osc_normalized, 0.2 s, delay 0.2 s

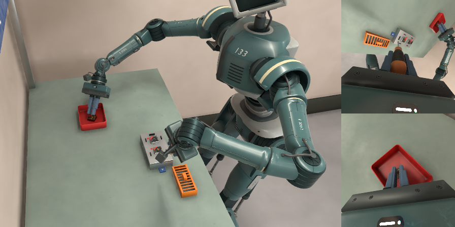R 608 -254 44, 40 58 -71, 83 -56 0, 8. L 417 232 227, -3 -57 -82, 21 -81 55, 29. Base. Camera 726 953 1000, -29 -72 -63, -94 34 4

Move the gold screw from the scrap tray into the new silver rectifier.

[0.000, 0.006, 0.149, 0.000, 0.000, 0.000, 0.89, 0.000, 0.000, 0.000, 0.000, 0.000, 0.000, 1.00, 0.000, 0.000, 0.000]
